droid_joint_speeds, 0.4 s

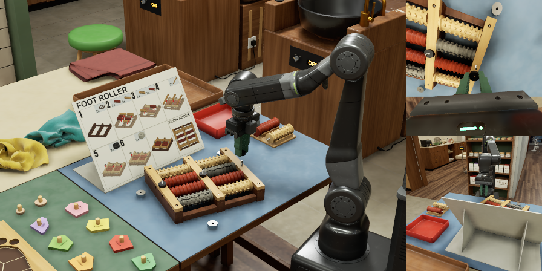R joints -12 11 99 0 70 20, 422 9 119, 1 0 -100, -14 -99 0, 21. Torso joints 299. Base. Camera -529 1541 1168, 51 -71 -48, -81 -58 -1

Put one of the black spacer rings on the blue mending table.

[-0.74, -0.24, 0.25, 0.02, -0.01, 1.25, 0.89, 0.000, 0.000, 0.000, 0.000]
